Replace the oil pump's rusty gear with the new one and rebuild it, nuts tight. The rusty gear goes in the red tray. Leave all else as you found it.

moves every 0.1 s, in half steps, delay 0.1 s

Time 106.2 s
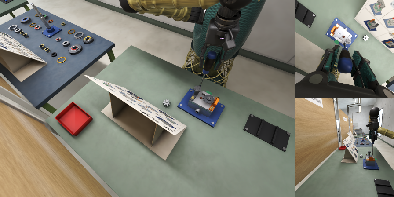C559 R552599349500600500409500541042e477577435

R500500500499606498500
R500500500500606500500e511462522
R503498500500606500500e511466519
R502500499500606500500
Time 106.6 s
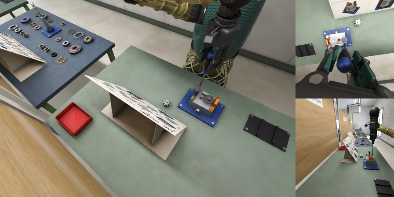C559 R552599349500600500465500594042e479569440

R500498500500606500500e514462522
R501498502500606500500
R500500500500610500500e516460523
R500500500500610500500
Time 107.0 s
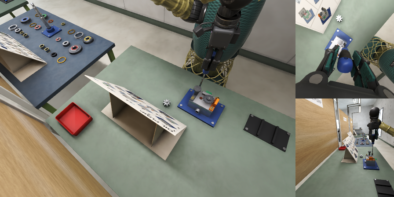C559 R552599349500600500544500590042e482561444

R500500500500610500500e524458523
R503498500498610501500
R503498500498610501500e529456523
R501498502499610498500
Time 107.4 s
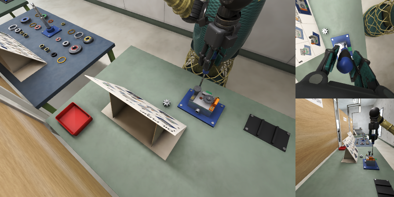C559 R552599349500600500596500528042e487551450

R499500498499612498500e534456523
R500500500500612500500
R503500500500610500500e542454521
R503498500500610500500
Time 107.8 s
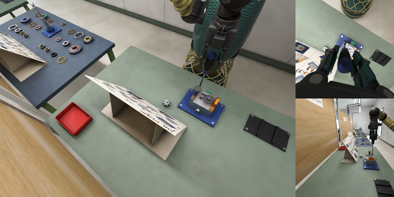C559 R552599349500600500585500447042e495541455

R500500500500612500500e551454523
R500498500500610500500
R500500500500610500500e558454520
R500498500500610500500
